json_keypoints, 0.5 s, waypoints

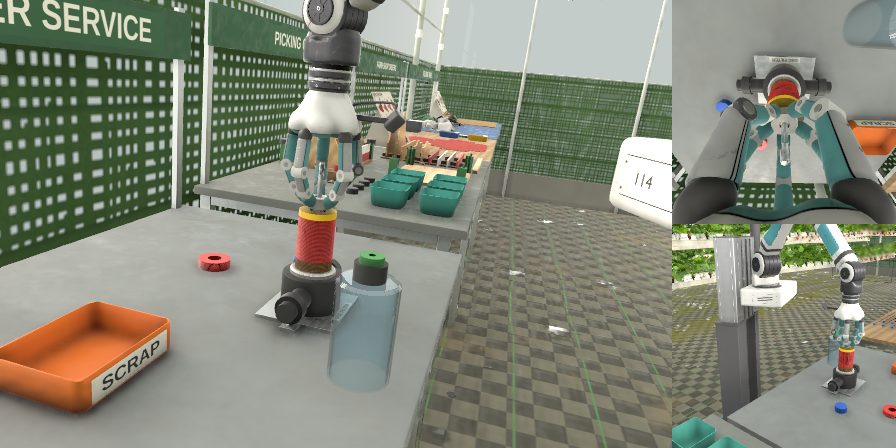R 470 -318 180, 0 0 -100, 97 24 0, 26, tips 0 -20 146, 20 -8 147, 12 17 146, -13 17 146, -20 -6 147. Base. Camera 545 454 353, -13 -96 -27, -99 11 9
{"arm": {"points": [470.0, -318.6, 299.5, 447.7, -323.8, 179.6, 492.1, -312.9, 179.5], "thumb": [0.0, -20.0, 146.4], "index": [20.1, -7.5, 146.7], "middle": [12.3, 17.5, 146.1], "ring": [-13.0, 16.8, 146.4], "little": [-19.5, -6.0, 146.6]}, "base": [0.0, 0.0, 0.000]}

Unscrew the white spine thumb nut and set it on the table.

{"arm": {"points": [470.3, -317.7, 299.7, 465.6, -332.4, 179.7, 474.0, -302.8, 179.7], "thumb": [0.0, 0.9, 134.3], "index": [-8.6, 2.8, 127.7], "middle": [-3.0, -6.4, 128.1], "ring": [6.7, -5.3, 127.5], "little": [9.4, 3.0, 127.6]}}
